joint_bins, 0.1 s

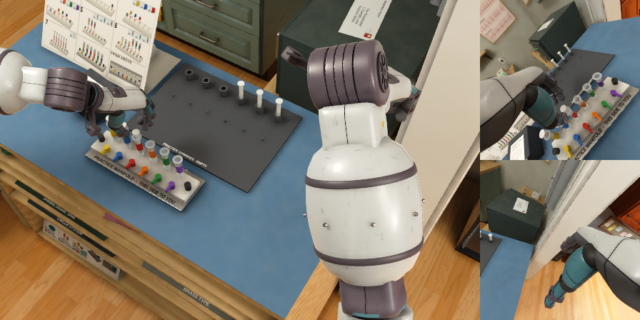R joints 113 31 -46 91 57 -109 42, 792 -155 492, 0 0 -100, 100 0 0, 119, tips 21 -14 152, 30 130 154, 6 130 155. L joints 125 82 -105 130 56 -64 52, 607 374 148, 3 9 -100, -100 5 -2, 30, tips 21 -33 153, 34 -83 154, 9 -83 154. Torso joints 473. Base. Camera 285 -440 1189, 36 44 -82, 76 -65 -2

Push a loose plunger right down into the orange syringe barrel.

128 128 128 128 128 128 128 255 128 128 128 128 128 128 128 128 128 128 122 131 119 134 129 123 64 128 128 128 128 128 128 128 128 128 128 128 128 128
